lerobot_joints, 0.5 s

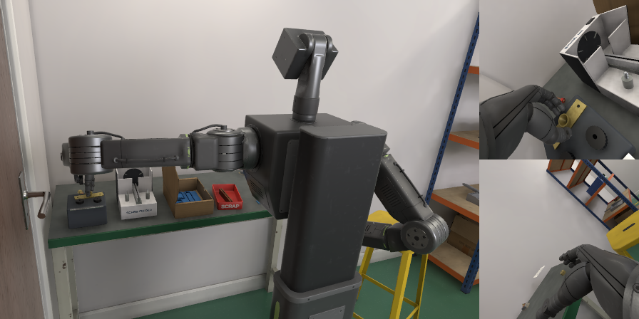R joints -57 15 -7 128 63 43 35, 289 -261 90, 96 28 5, 28 -96 4, 81, tips 13 -10 103, 18 89 104, 3 90 105, -11 90 102, -24 88 86. L joints 81 82 -99 81 100 -36 -15, 509 521 98, 0 0 -100, -99 14 0, 29, tips 12 -19 104, 20 -60 105, 6 -61 106, -8 -34 55, -18 -33 50. Torso joints 717. Base. Camera -691 529 653, 85 -40 -34, -40 -91 8
{"right_j1.pos": -56.5, "right_j2.pos": 15.3, "right_j3.pos": -6.8, "right_j4.pos": 128.1, "right_j5.pos": 63.4, "right_j6.pos": 42.9, "right_j7.pos": 34.8, "right_grip.pos": 100, "right_thumb_x.pos": 12.6, "right_thumb_y.pos": -10.4, "right_thumb_z.pos": 103.3, "right_index_x.pos": 17.7, "right_index_y.pos": 89.0, "right_index_z.pos": 104.3, "right_middle_x.pos": 3.3, "right_middle_y.pos": 89.7, "right_middle_z.pos": 105.3, "right_ring_x.pos": -10.5, "right_ring_y.pos": 89.9, "right_ring_z.pos": 102.2, "right_little_x.pos": -23.6, "right_little_y.pos": 87.9, "right_little_z.pos": 85.7, "left_j1.pos": 81.3, "left_j2.pos": 82.4, "left_j3.pos": -98.8, "left_j4.pos": 81.4, "left_j5.pos": 100.4, "left_j6.pos": -36.4, "left_j7.pos": -14.5, "left_grip.pos": 36, "left_thumb_x.pos": 12.1, "left_thumb_y.pos": -18.8, "left_thumb_z.pos": 104.5, "left_index_x.pos": 20.3, "left_index_y.pos": -60.0, "left_index_z.pos": 105.3, "left_middle_x.pos": 5.8, "left_middle_y.pos": -60.5, "left_middle_z.pos": 105.6, "left_ring_x.pos": -8.2, "left_ring_y.pos": -33.8, "left_ring_z.pos": 55.3, "left_little_x.pos": -17.6, "left_little_y.pos": -32.5, "left_little_z.pos": 49.8, "t1.pos": 717.5, "forward.pos": 0.0, "left.pos": 0.0, "turn_left.pos": 0.0}

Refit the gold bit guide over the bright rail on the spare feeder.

{"right_j1.pos": -56.3, "right_j2.pos": 15.4, "right_j3.pos": -6.9, "right_j4.pos": 127.8, "right_j5.pos": 63.3, "right_j6.pos": 43.1, "right_j7.pos": 35.0, "right_grip.pos": 100, "right_thumb_x.pos": 12.5, "right_thumb_y.pos": -10.3, "right_thumb_z.pos": 103.3, "right_index_x.pos": 17.8, "right_index_y.pos": 89.0, "right_index_z.pos": 104.3, "right_middle_x.pos": 3.3, "right_middle_y.pos": 89.6, "right_middle_z.pos": 105.3, "right_ring_x.pos": -10.6, "right_ring_y.pos": 89.9, "right_ring_z.pos": 102.2, "right_little_x.pos": -23.6, "right_little_y.pos": 87.8, "right_little_z.pos": 85.8, "left_j1.pos": 82.7, "left_j2.pos": 81.8, "left_j3.pos": -102.2, "left_j4.pos": 80.8, "left_j5.pos": 101.5, "left_j6.pos": -34.4, "left_j7.pos": -15.3, "left_grip.pos": 35, "left_thumb_x.pos": 12.6, "left_thumb_y.pos": -20.2, "left_thumb_z.pos": 104.5, "left_index_x.pos": 20.3, "left_index_y.pos": -58.6, "left_index_z.pos": 105.3, "left_middle_x.pos": 5.7, "left_middle_y.pos": -58.6, "left_middle_z.pos": 105.6, "left_ring_x.pos": -8.2, "left_ring_y.pos": -33.7, "left_ring_z.pos": 54.9, "left_little_x.pos": -18.2, "left_little_y.pos": -32.6, "left_little_z.pos": 49.2, "t1.pos": 719.0, "forward.pos": 0.0, "left.pos": -0.1, "turn_left.pos": 0.0}
